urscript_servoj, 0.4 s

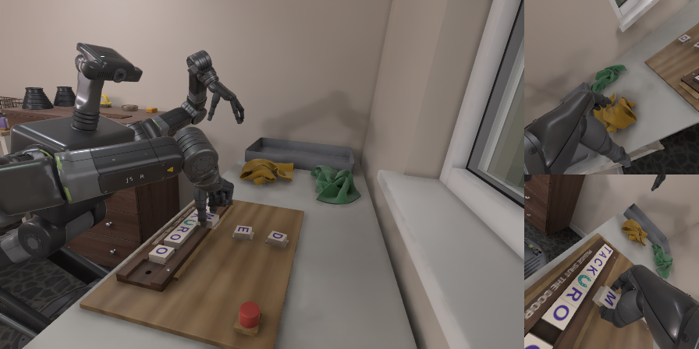R joints 129 45 -100 92 131 -68 -48, 536 -129 76, 1 1 -100, 0 100 1, 18, tips 19 23 124, 14 69 125, 7 45 63, -10 42 56, -22 42 51. L joints 140 69 -66 114 96 -108 46, 427 317 242, 0 0 -100, -100 0 0, 96, tips 15 12 123, 21 -106 124, 4 -106 125, -13 -107 122, -28 -104 102. Torso joints 99. Base. Camera 757 -692 412, -16 93 -34, 98 19 6
servoj([2.2525, 0.7845, -1.7378, 1.6094, 2.2945, -1.1872, -0.8316]) # right
rq_move(206) # right
set_thumb([0.019, 0.023, 0.124]) # right
set_index([0.014, 0.069, 0.125]) # right
set_middle([0.007, 0.045, 0.063]) # right
set_ring([-0.010, 0.042, 0.056]) # right
set_little([-0.022, 0.042, 0.051]) # right
servoj([2.4385, 1.2053, -1.1529, 1.9905, 1.6814, -1.8896, 0.7980]) # left
rq_move(0) # left
set_thumb([0.015, 0.012, 0.123]) # left
set_index([0.021, -0.106, 0.124]) # left
set_middle([0.004, -0.106, 0.125]) # left
set_ring([-0.013, -0.107, 0.122]) # left
set_little([-0.028, -0.104, 0.102]) # left
set_torso([0.099])
set_base([0.000, 0.000, 0.0000])

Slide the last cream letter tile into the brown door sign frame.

servoj([2.3040, 1.0646, -1.7614, 1.7286, 2.3023, -1.3028, -0.9164]) # right
rq_move(245) # right
set_thumb([0.018, 0.041, 0.120]) # right
set_index([0.018, 0.051, 0.121]) # right
set_middle([0.007, 0.045, 0.062]) # right
set_ring([-0.011, 0.043, 0.055]) # right
set_little([-0.021, 0.041, 0.051]) # right
servoj([2.4381, 1.2044, -1.1532, 1.9903, 1.6806, -1.8898, 0.7978]) # left
